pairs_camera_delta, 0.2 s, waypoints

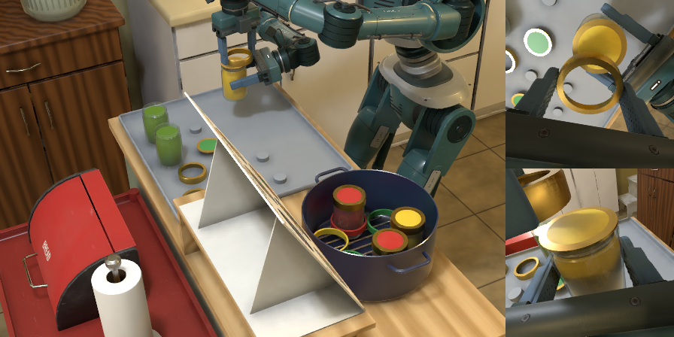R -55 -235 1979, -94 33 -5, -25 -57 78, 66. L -36 -284 1906, 5 80 59, 83 -36 43, 70. Base. Camera 1141, -5 -80 -60

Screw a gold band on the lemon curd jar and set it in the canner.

R: position x=+1 y=+0 z=-1 rotation rx=-0.1 ry=-0.1 rz=+0.1 grip=-11 | L: position x=-4 y=-7 z=+10 rotation rx=+0.2 ry=-0.3 rz=+0.3 grip=-13 | base forward=+0 left=+0 turn_left=+0.0
